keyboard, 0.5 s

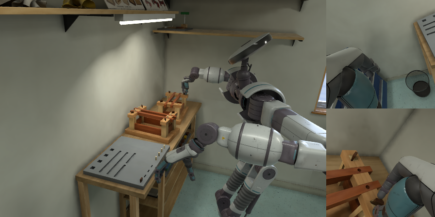R 226 722 2262, -2 100 5, -39 -5 92, 7, tips 21 39 153, 24 77 155, 9 54 89. L 69 654 863, 0 100 0, 100 0 2, 119, tips 22 14 152, 30 -130 154, 6 -130 154. Base. Camera 920, 1 37 93, 100 -2 0

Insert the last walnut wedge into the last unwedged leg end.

R> a47 r29 s97 q18 thumb 0 -1 0 middle 0 0 2
